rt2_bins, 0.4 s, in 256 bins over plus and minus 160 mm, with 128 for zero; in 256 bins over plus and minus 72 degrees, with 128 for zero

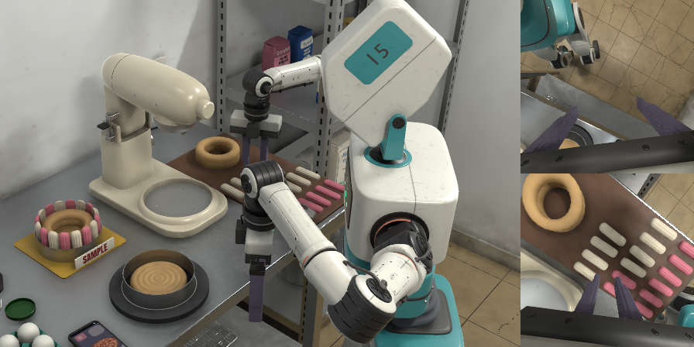R 367 -350 83, 0 2 -100, -99 16 0, 32. L 324 275 202, 0 0 -100, 0 100 0, 128. Camera 288 1427 1204, 3 -84 -54, -100 -6 3

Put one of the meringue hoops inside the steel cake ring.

0 161 56 126 128 128 111 191 128 128 128 128 128 128 0
